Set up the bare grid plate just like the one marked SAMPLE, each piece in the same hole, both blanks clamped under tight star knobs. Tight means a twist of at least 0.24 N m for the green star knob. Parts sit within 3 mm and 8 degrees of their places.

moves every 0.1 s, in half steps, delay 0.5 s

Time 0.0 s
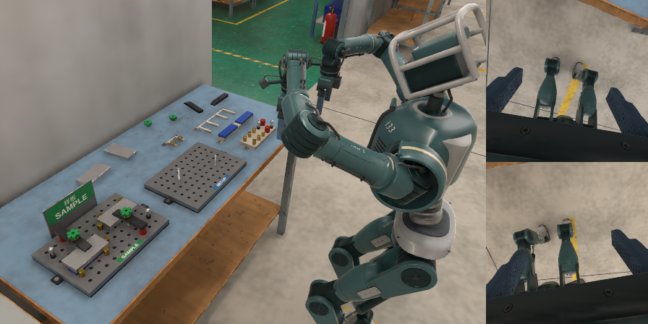C537 R579672563500600500541500591110e637628609 L537659500499600500541500591110e535616427

hold
B502502500
B507506502
B514511504
B521517505
B528522507
B533526508
B537530509
B540533510
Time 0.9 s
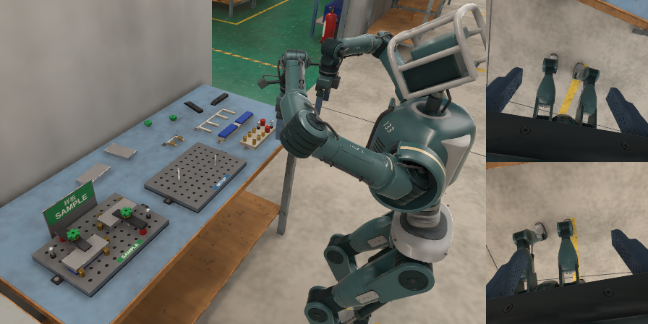C537 R576672562500600500541500591110e635628608 L535659499499600500541500591110e534616426

B543535511
B544536511
B544536511
B543535511
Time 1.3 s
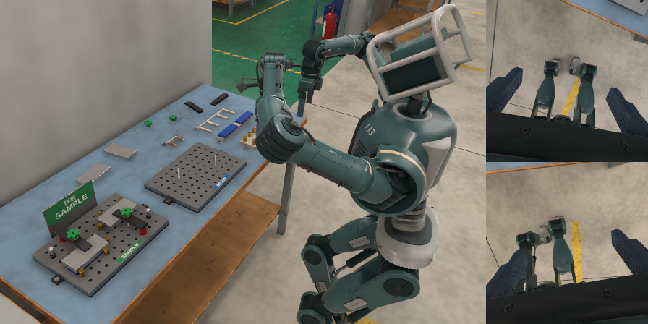C537 R558672557500600500539500592110e618628605 L518659493499600500539500592110e521616420

B540533510
B537530509
B533526509
B528522507
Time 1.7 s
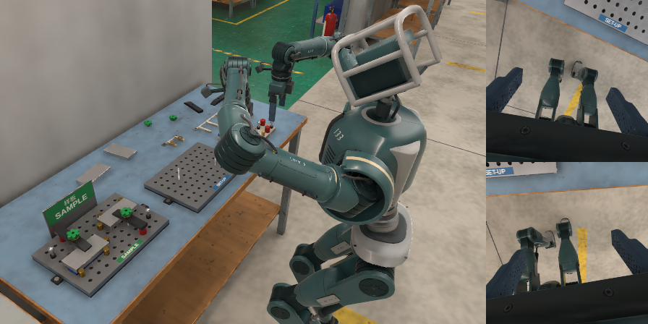C537 R532673548501600500536500593110e591628598 L494659482499600500536500593110e500616410

B522518505
B515512504
B508506503
hold
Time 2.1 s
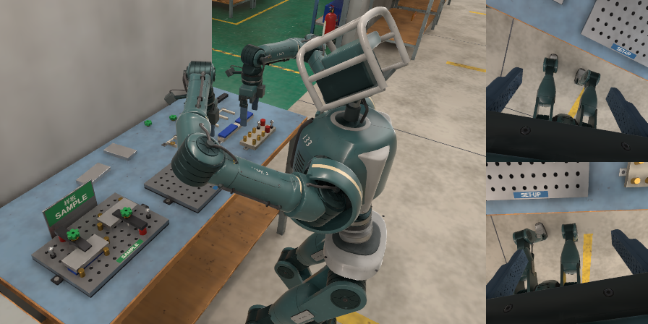C537 R508672539501600500533500594110e565628590 L472659472500600500533500594110e479616400

hold
hold
hold
hold
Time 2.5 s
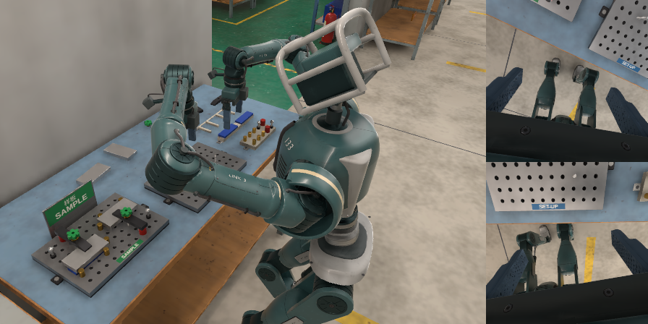C537 R496673534501600500532500595110e550628586 L461659466500600500531500595110e468616394

R505518521500502500460 L494514472500490500500
R510536547500504500460 L489528445500480500500
R514548563500506500460 L486538424500472500500
R515554573500508500460 L484544414500468500500
R517558577502508499460 L482546409500468500500
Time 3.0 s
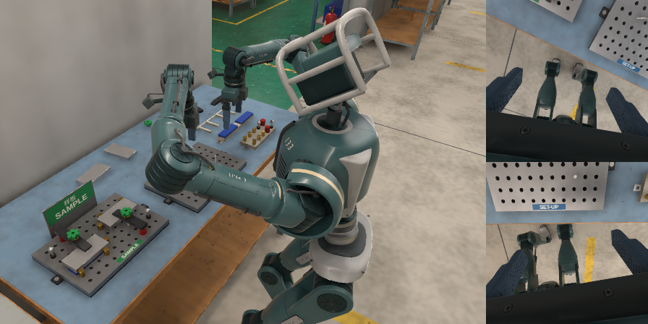C537 R496672534500600500532500595110e549628586 L462659467499600500531500595110e468616394

R517558577502508499460 L481546409499468498500e528534418
R519560576500508500460 L481546409497468499500e534532422
R519560576500508500464 L482546409498466501500e539536425
R518560574502508499500 L483544411500468500500
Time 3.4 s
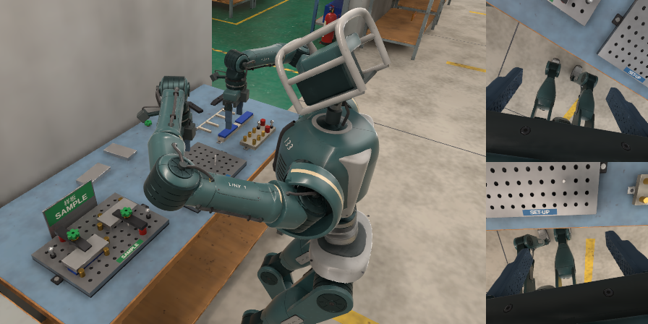C537 R498679542501600500534500594092e556633589 L460664456499600500519500598110e469619383

R516560575502508499500 L482546409500468500500
R516560575502508499500 L482548407497466499500
R518562574502508499500 L483546411497468499500
R517564572501508502500 L486538424498474501500
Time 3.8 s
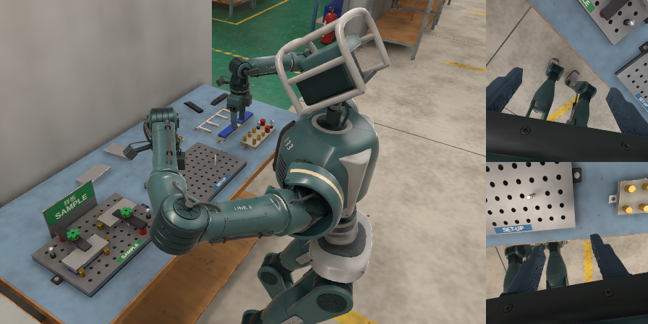C537 R502692559501600499540500592056e569642592 L456675436500600500494500600110e475627365

R515564571501508502500 L489530440500478500500
R514562563502506499500 L493516469500488500500
R512560551502504499500
R506540528 L500500500
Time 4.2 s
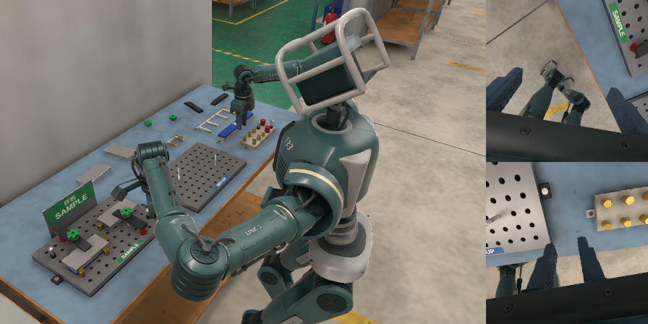C537 R506706576501600500545500589029e578648593 L452685416500600500468500595110e485637350

R501518510
R500504500
hold
hold
